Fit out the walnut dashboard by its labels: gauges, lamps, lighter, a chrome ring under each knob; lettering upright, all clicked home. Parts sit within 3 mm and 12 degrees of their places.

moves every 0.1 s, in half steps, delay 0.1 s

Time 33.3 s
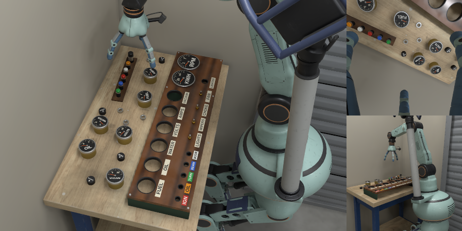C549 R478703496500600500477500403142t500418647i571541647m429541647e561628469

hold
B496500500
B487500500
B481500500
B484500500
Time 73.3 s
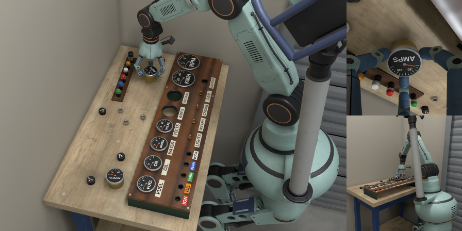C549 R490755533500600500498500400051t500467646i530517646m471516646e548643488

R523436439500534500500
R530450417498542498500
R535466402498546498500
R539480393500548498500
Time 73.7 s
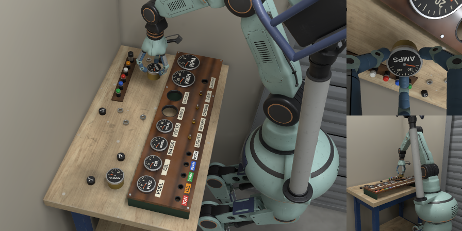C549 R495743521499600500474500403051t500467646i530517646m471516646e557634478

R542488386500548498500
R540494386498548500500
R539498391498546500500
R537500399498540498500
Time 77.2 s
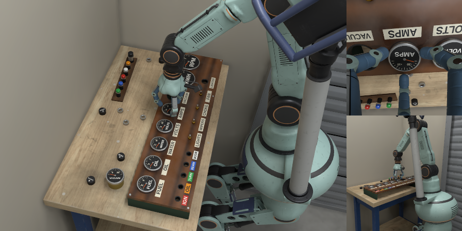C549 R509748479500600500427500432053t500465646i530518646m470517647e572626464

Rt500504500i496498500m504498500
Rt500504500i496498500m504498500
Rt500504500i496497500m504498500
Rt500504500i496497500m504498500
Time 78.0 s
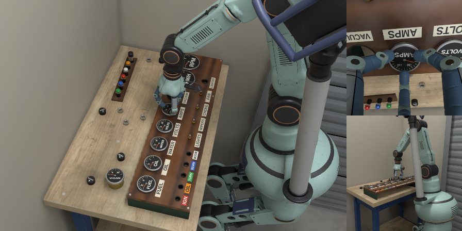C549 R509749479500600500427500432034t500475646i522512646m478512646e571626464

R502532500t500499500
R502532500
hold
Rt500498501
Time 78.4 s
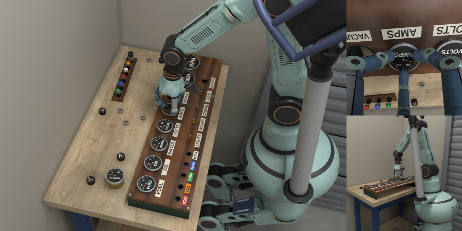C549 R509749479499600500427499432033t500474646i522511646m478511646e571626465

hold
R502528502t500504499i493498498m507497498
R502516502t500498500i498501499m502501499
R502502500t500489501i509507501m491507501
R493478487t500481502i519511502m482511502
R484460473500502500500t500482501i518511501m481511501
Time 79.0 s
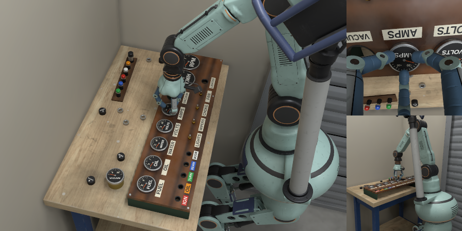C549 R509749479500600500426500432034t500473645i521512645m479512645e571626464

R468464450500506500500t500490500m489507500
R453480427500510500500m495503500
R441494411500510500500
R439504405498512500500
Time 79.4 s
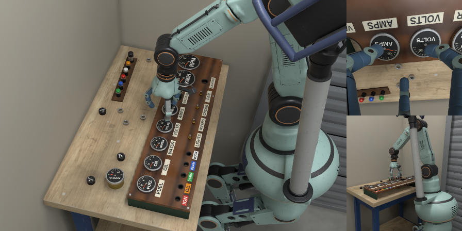C549 R503742468500600501424501436072t500455647i538522646m462522647e572626463

R439512403498512500500
R438514405498512500500
R437516404498512500500
R437516402498514502500
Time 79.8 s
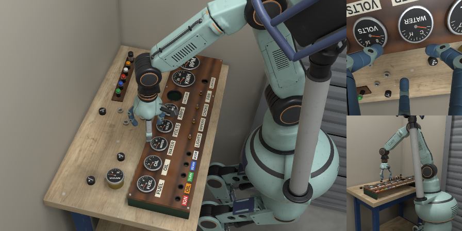C549 R489744448501600501418501442073t500455647i539523646m461523647e559631459

R437518404498514502500
R440520407498512500500
R443522410498510500500
R449524421498508502500
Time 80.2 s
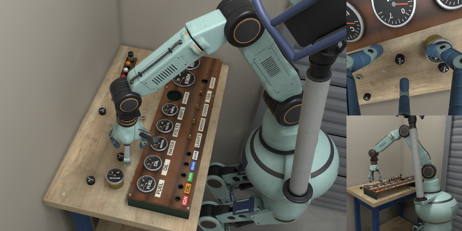C549 R476748426501600501413501451073t500455647i539523646m461523647e546639450

R465522444
R481518469498502500500
R491512488
hold
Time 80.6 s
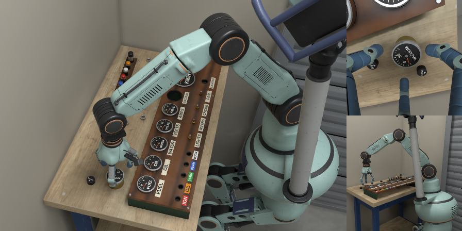C549 R468752413500600500411500455073t500455647i539523646m461523647e538647443

hold
hold
R500514502t500505500i496497500m504497500
R498528502
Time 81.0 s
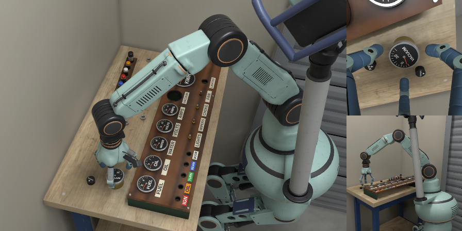C549 R467753413500600500411500455073t500455647i539523646m461523647e537647443

R498530500t500505500m504497499
R500522500t500505500i496498500m505497499
Rt500505500i496498500m505498500
Rt500505500i496498500m504498500
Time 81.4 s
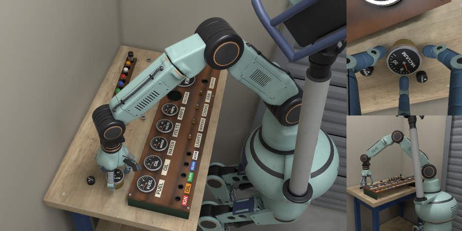C549 R467759413500600500411500455063t500461647i535520646m466520646e535649442

R500500500t500505500i496498500m504498500
Rt500505500i496498500m504498500
Rt500501500i499500500m501499500
R500498500t500506498i492495498m508495498
R500484500t500513496i484490494m516490494
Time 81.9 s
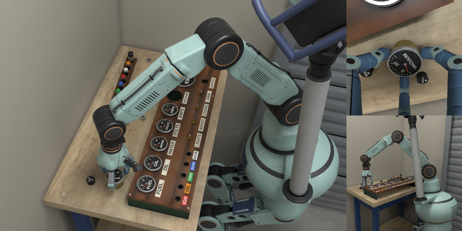C549 R467759413500600500411500455054t500466647i531519647m469518647e535649442

R503466503500498500500t500517494i479487491m522487491
R510448516500490500500
R518434535500482500500i480488492m520489492
R531438556500472500500
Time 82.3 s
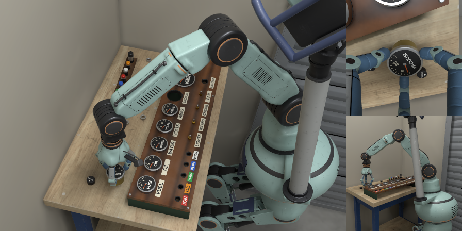C549 R468752415500600500412500452051t500467646i530517646m471517646e538646444

R542448575500462500500
R549462591502456500500
R556474602502452500500
R559484606500452498500
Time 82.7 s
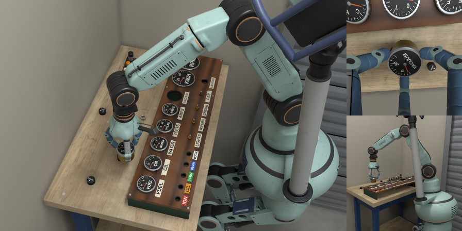C549 R476741431500600500428499430051t500467646i530518646m471517646e550636453

R559490606502452498500
R557492608502450500500
R557492606502450500500
R559490608502450500500
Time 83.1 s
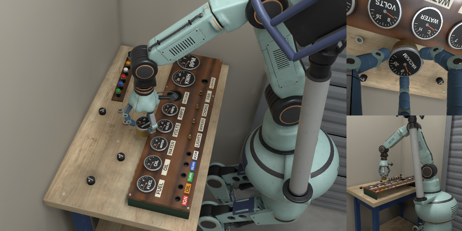C549 R489738454500600499459499409051t500467646i530518646m471517646e564629460

R559490608502452500500
R559494608502452500500
R557498606502452500500
R554504603502458500500
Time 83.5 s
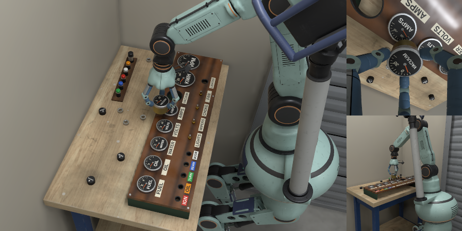C549 R502736477499600499495499400051t500467646i530518646m471517646e574625463

R550510593502466500500
R535518566502478500500
R518522535
R505516515
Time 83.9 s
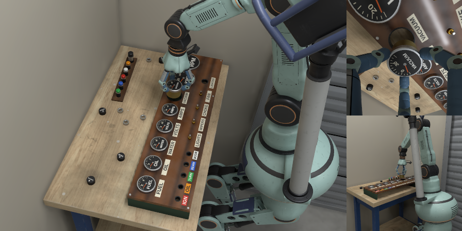C549 R513738496499600499520499402051t500467646i530518646m471517646e577625465

hold
hold
R500498500502500500500
hold
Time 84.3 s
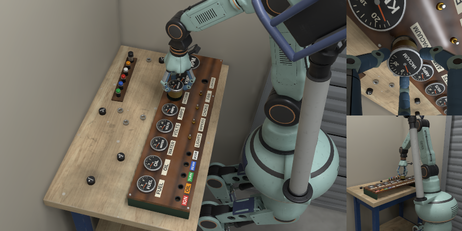C549 R514740498499600500521500402051t500467646i530518646m471517646e576625465

R500500498
R500502498
R500510500
R498522502500498498500
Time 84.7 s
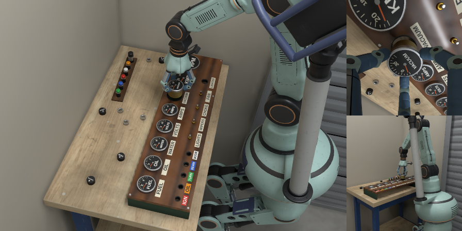C549 R514740498500600501521501402051t500467646i530518646m471517646e576625465

R498532502i481487492
R498536500
R500536500
R500532500
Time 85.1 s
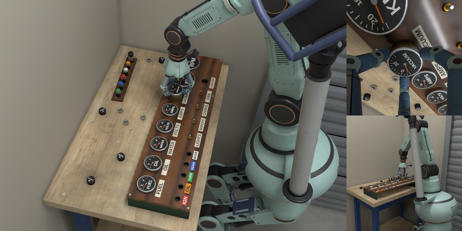C549 R513747499501600500522500402051t500467646i530517646m471517646e571626467

R500518500
hold
hold
Rt500512496i485491495m515491495
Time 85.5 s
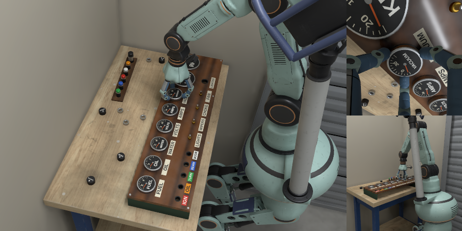C549 R513751498500600500522500402051t500467646i530517646m471517646e569628469

R500496500t500504499i495497499m505497499
R500490500t500499500i501500500m499501500
R500486500t500497500i503501500m497502500
R502486500t500496500i503502500m497502500
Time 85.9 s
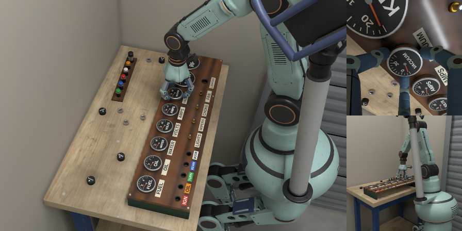C549 R514750498501600500522500402053t500466647i531518646m470518646e569627468

R502486500
Rt500497500i501501500m498501500
hold
R500500500
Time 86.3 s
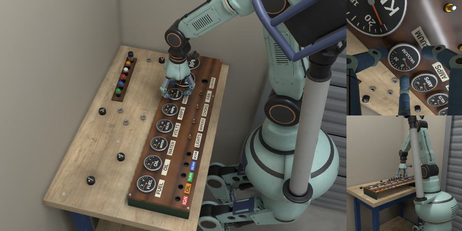C549 R514748498500600500522500402060t500462647i534519646m467519646e571627468

Rm499500500
Rt500505500i496498500m504497500
hold
R498502500t500505500
Rt500505500i496498500m504498500
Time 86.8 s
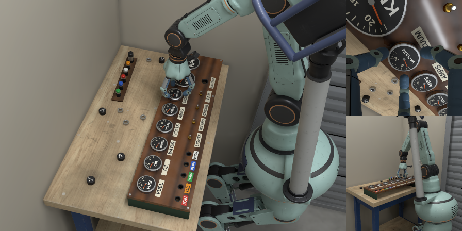C549 R514748498500600500522500402054t500465647i531518646m470518646e571627468

Rt500505500i496498500m504498500
Rt500505500m504498500
Rt500505500i496498500m504498500
Rt500505500i496498500m504498500
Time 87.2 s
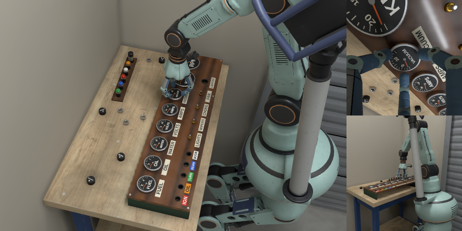C549 R514748498500600500522500402044t500471647i527516646m474515646e571627468

Rt500505500m504498500
Rt500505500i496498500m504498500
R500502500t500505500i497498500m504498500
R500510500t500505500i497498500m504497500
